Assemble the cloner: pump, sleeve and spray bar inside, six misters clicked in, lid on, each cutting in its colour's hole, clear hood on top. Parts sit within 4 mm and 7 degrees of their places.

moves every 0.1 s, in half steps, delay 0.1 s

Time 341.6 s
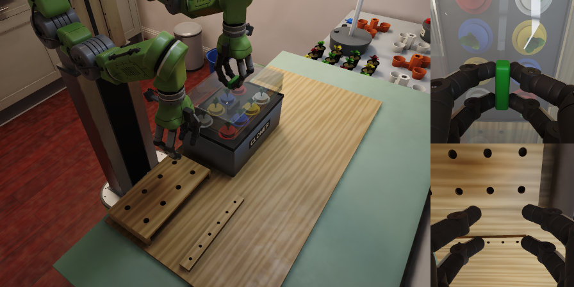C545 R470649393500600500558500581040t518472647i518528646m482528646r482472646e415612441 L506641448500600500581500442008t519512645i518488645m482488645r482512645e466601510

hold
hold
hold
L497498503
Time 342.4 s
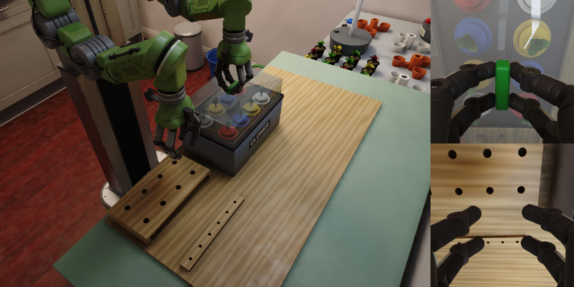C545 R470648393500600500558500581040t518472647i518528646m482528646r482472646e415612441 L506643448500600500581500442008t519512645i518488645m482488645r482512645e466602511

L497510503
L497512503
L500512503
L500508503
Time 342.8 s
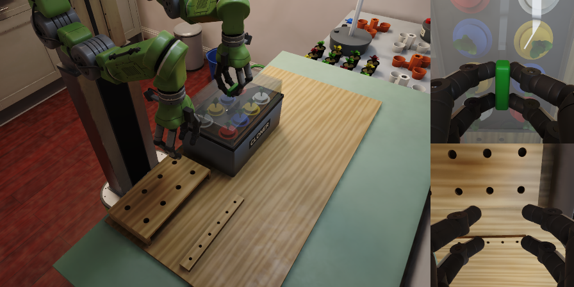C545 R470648393500600500558500581040t518472647i518528646m482528646r482472646e415612441 L506646448501600500581499442008t519512645i518488645m482488645r482512645e465604511

hold
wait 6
Lt500487494i500519491m500519491r500481491
L498496504t500501500i500501500m500501500r500499500
Li500499500m500499500r500501500
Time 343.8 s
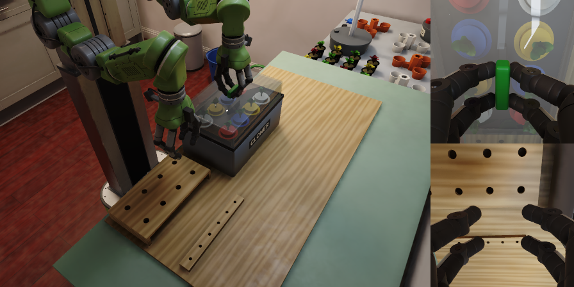C545 R470648393500600500558500581040t518472647i518528646m482528646r482472646e415612441 L506647448501600500581499442008t519512645i518488646m482488646r482512646e465605511

Lt500501500i500499500m500499500r500501500
Lt500501499i500499499m500499499r500501499
L500494503t500502499i500498499m500498499r500502499
L506470506t500506500i500494500m500494500r500506500
L515446513t500505501i500494501
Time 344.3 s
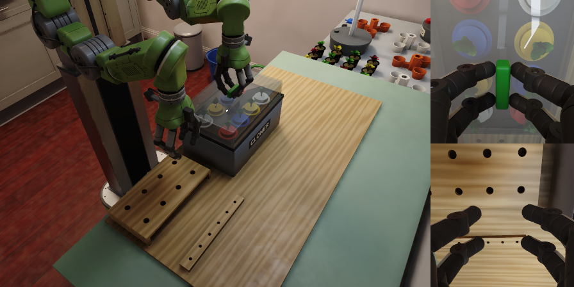C545 R470648393500600500558500581040t518472647i518528646m482528646r482472646e415612441 L506646448501600500581499442014t519515645i518485645m482485646r482515646e465604511

L542438532r500504501
L567442550m500498501
L574452554
L564460547
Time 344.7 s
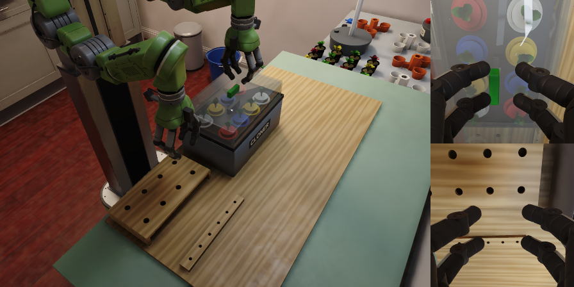C545 R470648393500600500558500581040t518472647i518528646m482528646r482472646e415612441 L514635454501600500581499442024t519520646i518480646m482480646r482520646e469596513

L539476529
L517486515t500501501
hold
hold
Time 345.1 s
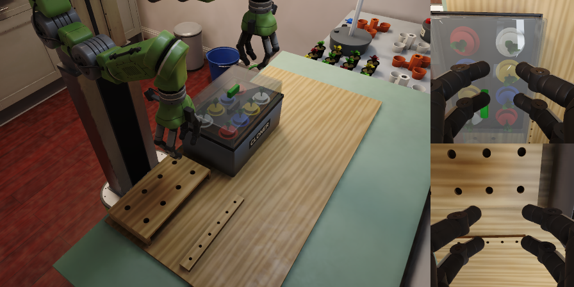C545 R470648393500600500558500581040t518472647i518528646m482528646r482472646e415612441 L524630460500600500581500442025t519521646i518480646m482479647r482521647e473591514

hold
hold
hold
hold
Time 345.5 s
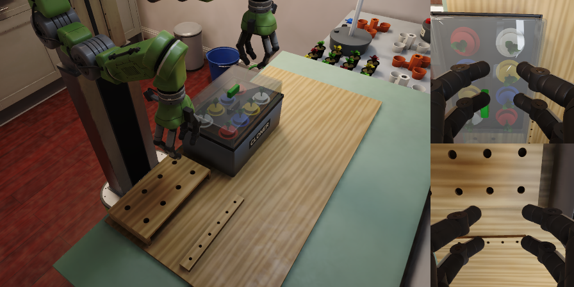C545 R470648393500600500558500581040t518472647i518528646m482528646r482472646e415612441 L523629460501600500581499442026t519521647i518480646m482479647r482521647e473591514

hold
hold
hold
hold
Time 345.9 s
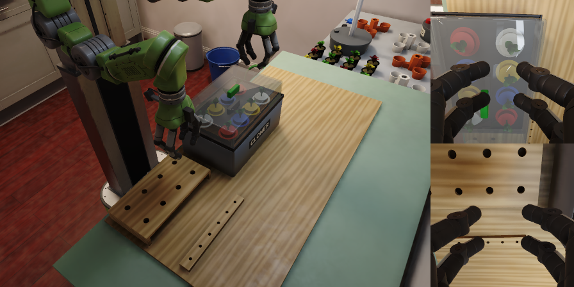C545 R470648393500600500558500581040t518472647i518528646m482528646r482472646e415612441 L524629460501600500581499442026t519521647i518480646m482479647r482521647e473591514

hold
hold
hold
hold
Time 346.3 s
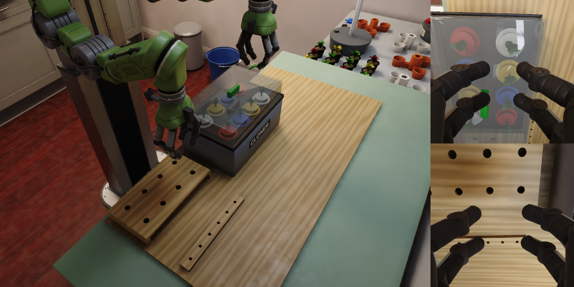C545 R470648393500600500558500581040t518472647i518528646m482528646r482472646e415612441 L524629460501600500581499442026t519521647i518480646m482479647r482521647e473591514

done
